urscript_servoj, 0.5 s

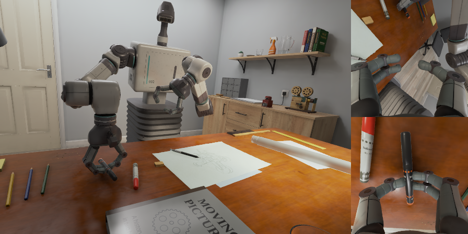R joints 51 40 -23 70 -135 99 -97, 646 -404 766, 1 -1 -100, 19 -98 1, 9, tips 0 -14 128, 12 11 130, -12 11 130. L joints 47 -5 -41 106 55 -94 127, 511 -178 935, -8 -72 -69, -49 -57 66, 32, tips 0 25 130, 12 -24 131, -12 -24 131. Torso joints 191. Camera 1185 -468 1062, -86 46 -22, 46 88 7
servoj([0.8980, 0.6908, -0.3991, 1.2163, -2.3626, 1.7326, -1.7017]) # right
rq_move(238) # right
set_thumb([0.000, -0.014, 0.128]) # right
set_index([0.012, 0.011, 0.130]) # right
set_middle([-0.012, 0.011, 0.130]) # right
servoj([0.8140, -0.0800, -0.7095, 1.8453, 0.9543, -1.6342, 2.2089]) # left
rq_move(190) # left
set_thumb([0.000, 0.025, 0.130]) # left
set_index([0.012, -0.024, 0.131]) # left
set_middle([-0.012, -0.024, 0.131]) # left
set_torso([0.191])

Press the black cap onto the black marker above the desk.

servoj([0.8989, 0.6841, -0.4189, 1.1753, -2.3562, 1.7016, -1.7127]) # right
rq_move(255) # right
set_thumb([0.000, 0.006, 0.113]) # right
set_index([0.012, -0.008, 0.117]) # right
set_middle([-0.012, -0.008, 0.118]) # right
